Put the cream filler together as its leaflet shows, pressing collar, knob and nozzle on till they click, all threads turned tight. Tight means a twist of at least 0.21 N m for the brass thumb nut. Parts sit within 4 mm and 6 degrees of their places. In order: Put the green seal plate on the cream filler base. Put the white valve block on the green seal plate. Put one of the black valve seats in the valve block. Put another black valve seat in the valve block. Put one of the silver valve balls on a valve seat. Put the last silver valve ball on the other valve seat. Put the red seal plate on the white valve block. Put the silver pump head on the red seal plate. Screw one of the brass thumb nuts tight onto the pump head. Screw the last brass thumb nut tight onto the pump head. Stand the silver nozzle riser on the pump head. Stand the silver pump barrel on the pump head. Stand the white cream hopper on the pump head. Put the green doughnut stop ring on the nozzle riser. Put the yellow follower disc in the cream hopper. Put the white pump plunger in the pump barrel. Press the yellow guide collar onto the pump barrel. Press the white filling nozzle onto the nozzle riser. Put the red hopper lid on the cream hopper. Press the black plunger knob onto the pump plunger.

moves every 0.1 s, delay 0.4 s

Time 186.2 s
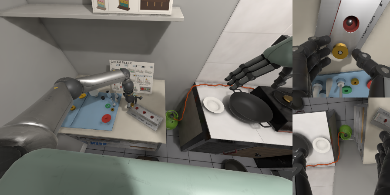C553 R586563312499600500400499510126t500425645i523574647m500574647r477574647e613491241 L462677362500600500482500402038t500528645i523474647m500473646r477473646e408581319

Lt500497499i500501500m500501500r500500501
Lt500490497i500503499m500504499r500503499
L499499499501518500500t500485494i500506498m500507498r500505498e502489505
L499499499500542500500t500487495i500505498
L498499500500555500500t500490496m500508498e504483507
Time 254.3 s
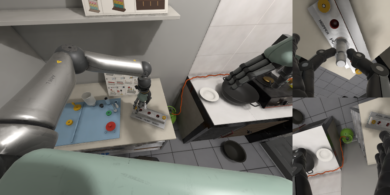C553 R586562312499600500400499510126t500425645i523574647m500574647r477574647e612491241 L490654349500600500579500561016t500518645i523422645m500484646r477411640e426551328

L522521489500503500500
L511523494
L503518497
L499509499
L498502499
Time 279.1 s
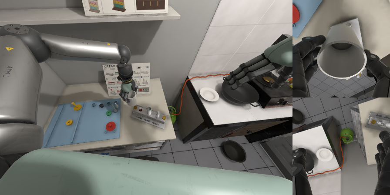C553 R586562312500600500400499510126t500425645i523574647m500574647r477574647e612491241 L468637354499600500569500573070t500545645i523464646m500458647r477462647e405536321

L499510499
hold
hold
hold
L499499499
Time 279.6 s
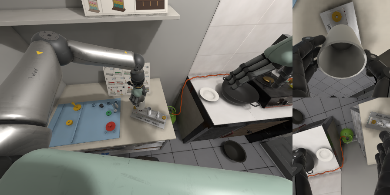C553 R586562312499600500400499510126t500425645i523574647m500574647r477574647e612491241 L480646351500600500569500573070t500545645i523464646m500458647r477462647e418541326

hold
L498500499
L497500499
L497499499
hold
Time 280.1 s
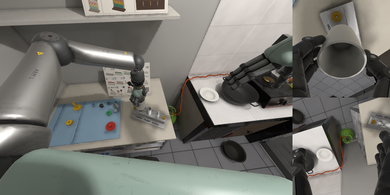C553 R586562312499600500400499510126t500425645i523574647m500574647r477574647e612491241 L481646351500600500569500573070t500545645i523464646m500458647r477462647e418542326

hold
hold
L499501499
L499503499
L500504498
L500504498
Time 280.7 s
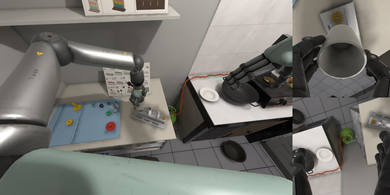C553 R586562312499600500400499510126t500425645i523574647m500574647r477574647e612491241 L480646351500600500569500573070t500545645i523464646m500458647r477462647e418542326

L499503499
L499502499
L499502499
L499502499
L499503499
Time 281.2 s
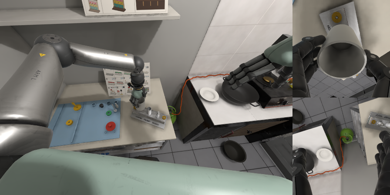C553 R586562312499600500400499510126t500425645i523574647m500574647r477574647e612491241 L480648351500600500569500573070t500545645i523464646m500458647r477462647e419543326

L499504499
L499504499
L500504499
L500504498
L499503498
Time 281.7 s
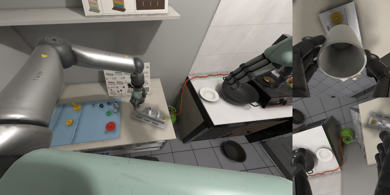C553 R586562312499600500400499510126t500425645i523574647m500574647r477574647e612491241 L480650351500600500569500573070t500545645i523464646m500458647r477462647e419545326

L499499499
hold
L499499499
hold
hold
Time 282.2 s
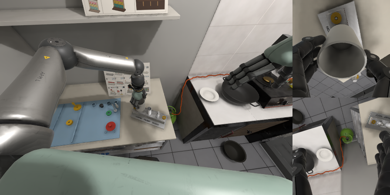C553 R586562312499600500400499510126t500425645i523574647m500574647r477574647e612491241 L480652351500600500569500573070t500545645i523465646m500458647r477463646e419546327

hold
Lt500490500i500504500m500509499r500505500
Lt500496500i500501500m500503500r500502500
Lt500501500i500499500m500499500r500499500
hold
Li500499500m500499500r500499500
Lt500501500i500499500m500499500r500499500
Lt500503500i500497500m500497500r500497500
Lt500507500i500491500m500494500r500491500
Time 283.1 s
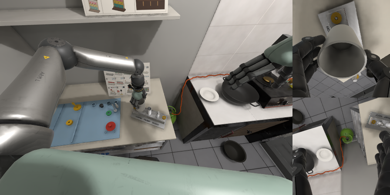C553 R586562312499600500400499510126t500425645i523574647m500574647r477574647e612491241 L480652351500600500569500573073t500547645i523463646m500456647r477461647e419546327

Lt500507500i500487500m500493500r500489500
Lt500504500m500496500
Lt500501500
Lt500499500
hold
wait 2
